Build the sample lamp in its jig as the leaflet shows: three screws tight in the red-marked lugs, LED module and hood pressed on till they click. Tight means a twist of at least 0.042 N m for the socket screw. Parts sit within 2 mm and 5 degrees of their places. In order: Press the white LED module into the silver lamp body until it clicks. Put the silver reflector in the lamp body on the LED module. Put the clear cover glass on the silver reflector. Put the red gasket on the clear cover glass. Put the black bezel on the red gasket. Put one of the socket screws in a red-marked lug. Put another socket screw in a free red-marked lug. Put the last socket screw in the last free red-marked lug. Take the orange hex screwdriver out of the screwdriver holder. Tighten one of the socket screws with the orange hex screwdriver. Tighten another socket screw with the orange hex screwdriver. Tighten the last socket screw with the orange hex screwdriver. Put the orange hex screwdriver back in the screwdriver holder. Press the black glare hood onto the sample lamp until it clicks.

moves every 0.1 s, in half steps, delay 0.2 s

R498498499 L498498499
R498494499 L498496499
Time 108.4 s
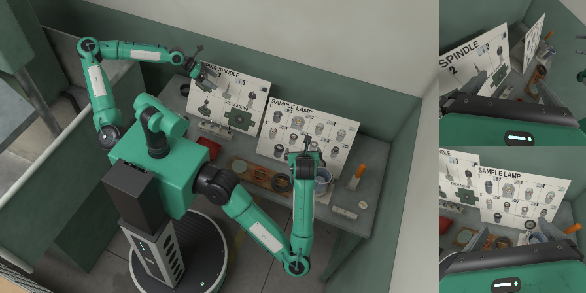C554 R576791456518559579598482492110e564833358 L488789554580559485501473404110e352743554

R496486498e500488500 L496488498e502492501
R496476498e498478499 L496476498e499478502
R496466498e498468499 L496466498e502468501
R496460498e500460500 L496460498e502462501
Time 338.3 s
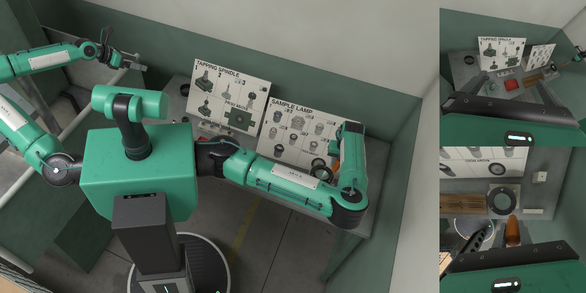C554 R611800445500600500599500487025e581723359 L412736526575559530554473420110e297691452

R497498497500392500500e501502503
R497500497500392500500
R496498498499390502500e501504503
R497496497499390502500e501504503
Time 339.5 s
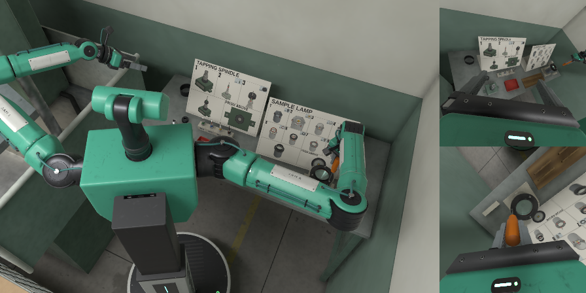C554 R611799445500600500436500577025e581725359 L412736526575559530554473420110e297692451

hold
hold
R498504499500510500500e502506501
R499510497501524498500e503510503
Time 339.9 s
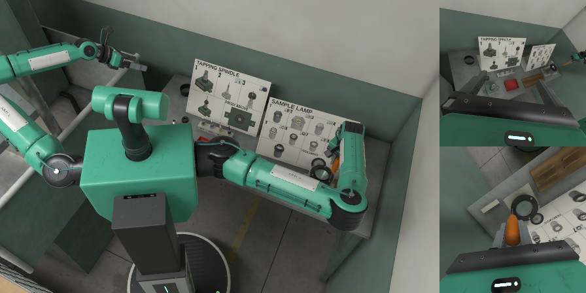C554 R611800445500600500432500574025e581725359 L412736526575559530554473420110e297692451

R499508497501558498500e502504501
R499504497501590498500e502498505
R501504498500606500500
R501504498500610500500e502502501
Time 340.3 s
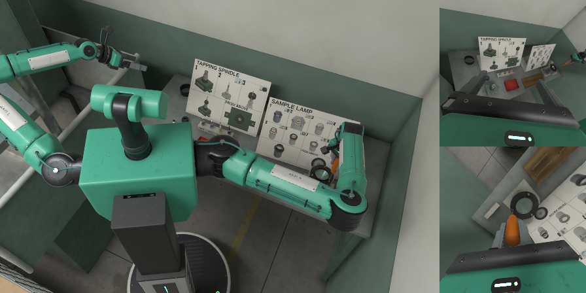C554 R611801445501600500459500591025e581726359 L412736526575559530554473420110e297691452

R500504500500610500500
R500504500501608498500e502498505
R498504499501608498500
R496504498503610499500e500504500
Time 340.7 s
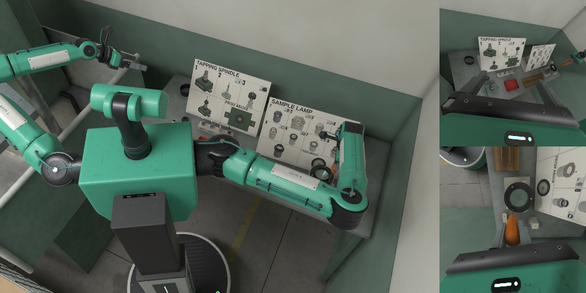C554 R611801445500600500538500592025e581725359 L412736526575559530554473420110e297690452

R494504498503610499500
R495504496502610501500e500498500
R497504492502610501500e499504497
R499504493502608501500
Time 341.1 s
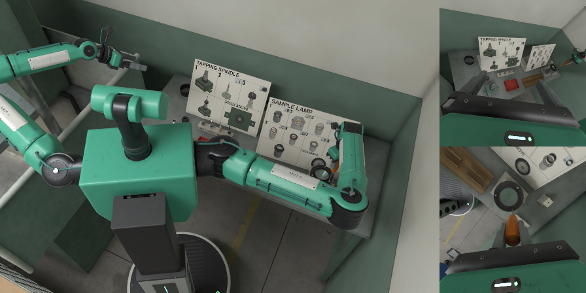C554 R611801445501600500594499535025e581724359 L412736526575559530554473420110e297691452

R499504491499610502500e501496503
R501504492499610502500e502498505
R502504494500610500500e502498505
R503504497500610500500e504502506
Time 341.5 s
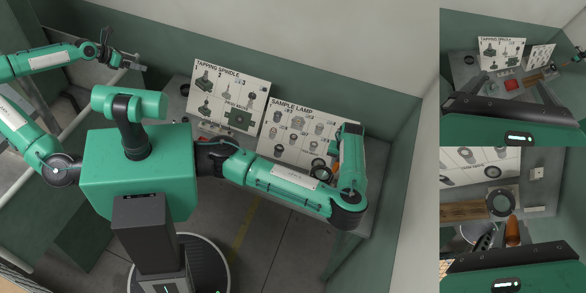C554 R611801444501600501589500455025e581724359 L412737526575559530554473420110e297691452

R501504498498610499500
R500504500499610497500e503496508
R498504499501610498500
R496504498501608498500e501498503
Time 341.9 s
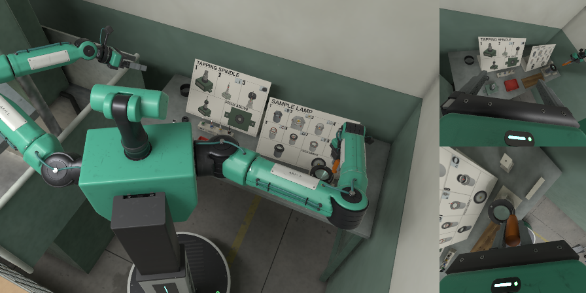C554 R611801444500600500527500404025e581724359 L412736526575559530554473420110e297691452

R494504498501608498500
R495504496501610498500e500496500
R495504496502610501500
R497504497502610501500e500500500
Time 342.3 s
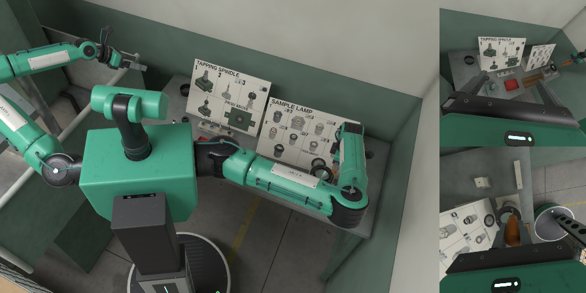C554 R611801445501600500448500414025e581723360 L412736526575559530554473420110e297691452

R497504497500610500500
R497504497500602500500e503502503
R497504497500564500500
R499504497499524502500
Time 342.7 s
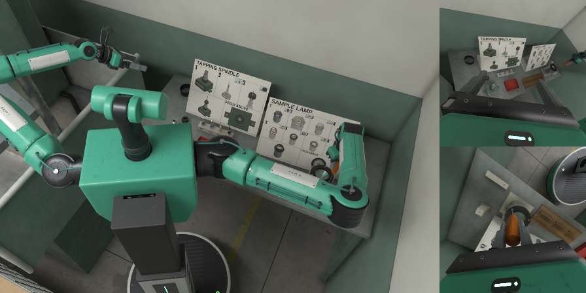C554 R611801445501600500402501479025e581722359 L412736526575559530554473420110e297691452

hold
hold
R499496497500490500500
R499490497500476500500
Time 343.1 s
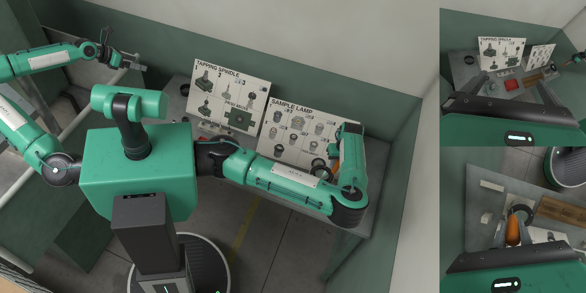C554 R611801445500600500400500498025e581722360 L412736526575559530554473420110e297691452

R499490497499442502500e499500497
R498494495499410502500e499504497
R498496495500394500500
R499496497500392500500e500502500
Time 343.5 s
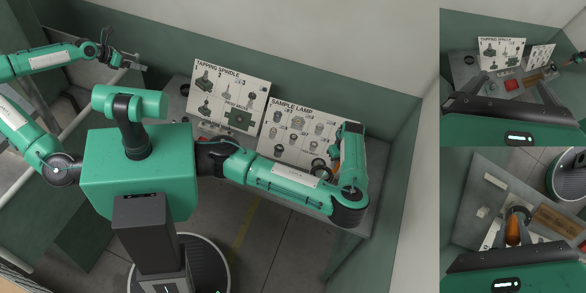C554 R611800444500600500406500467025e581722359 L412736526575559530554473420110e297691452

R499498497500392500500e501506503
R500498500499392502500e502506501
R498496499499392502500e502506501
R498498499500392500500
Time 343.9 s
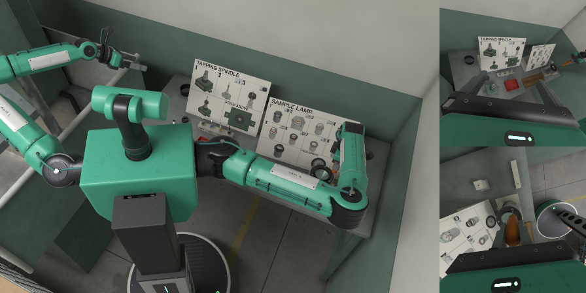C554 R611800444500600500460500409025e581723359 L412736526575559530554473420110e297691451

R499498497500392500500e500502500
R499496497500392500500e501506503
R498496499500392500500e502510501
R498498499499390502500
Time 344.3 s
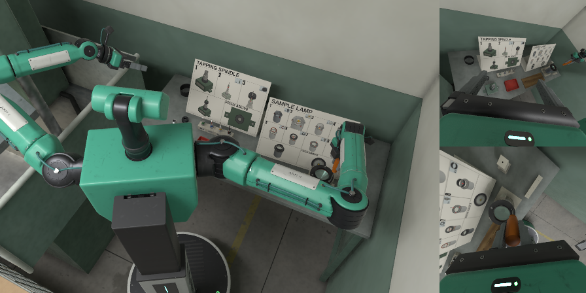C554 R611800444500600500539500408025e581723359 L412736526575559530554473420110e297691451

R498500499499390502500e503504503
R498498499499392502500
R498496499500392500500e500504500
R496496498500392500500
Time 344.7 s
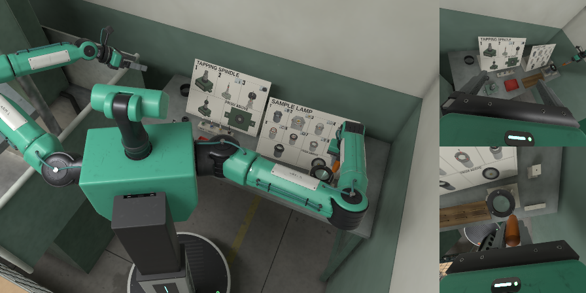C554 R611800445500600500594500467025e581724359 L412736526575559530554473420110e297690452

R497498497499392502500e500504500
R497498497499392502500e501506503
R496498498499392502500e501506498
R496496498500392500500
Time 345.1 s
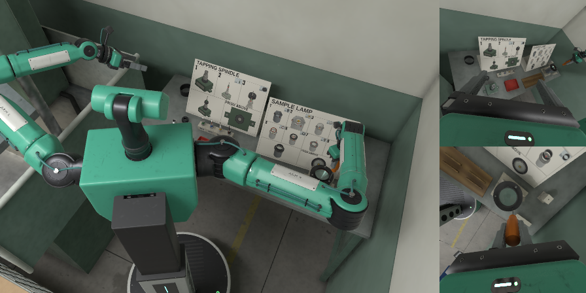C554 R611800445500600500589500547025e581725359 L412736526575559530554473420110e297691451

R497498497500392500500e501502503
R497498497499390502500
R497496497499390502500e501504503
R497496497500392500500e500504500
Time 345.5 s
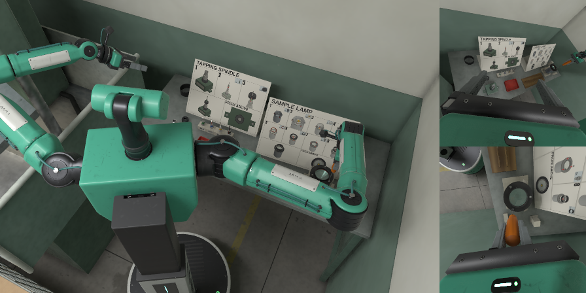C554 R611800445500600500526500596025e581725359 L412737526575559530554473420110e297691452

R497498497500392500500e500504500
R497498497497400501500
R497498497498436499500e501500503
R499496497500478500500
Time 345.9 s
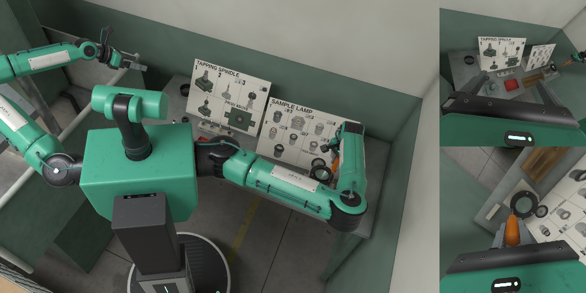C554 R611800445500600500447500585025e581726358 L412736526575559530554473420110e297691451

R499496497
hold
R498500499
R498506499500508500500
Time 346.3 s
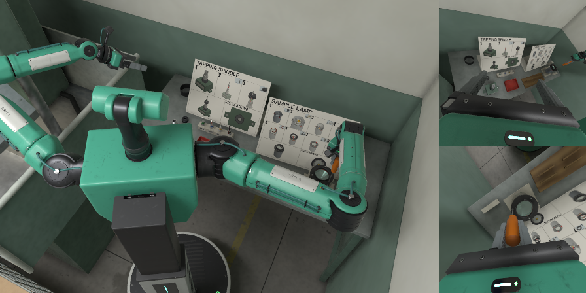C554 R611800445500600500433500574025e581726358 L412736526575559530554473420110e297692451

R498510499501524498500
R498506499501558498500e502506501
R498502499501590498500
R500500500503604499500e502498505
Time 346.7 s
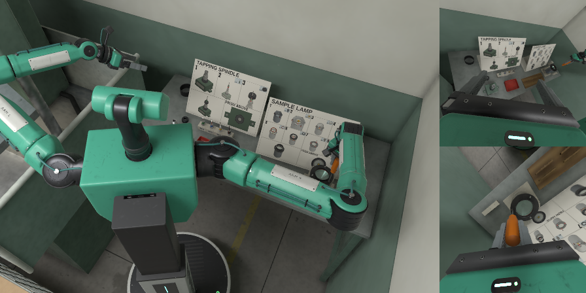C554 R611801445500600500444500583025e581726359 L412736526575559530554473420110e297692451

R498498499503606499500e501500503
R496496498501608498500
R497496497501608498500e501500503
R498498495503610499500
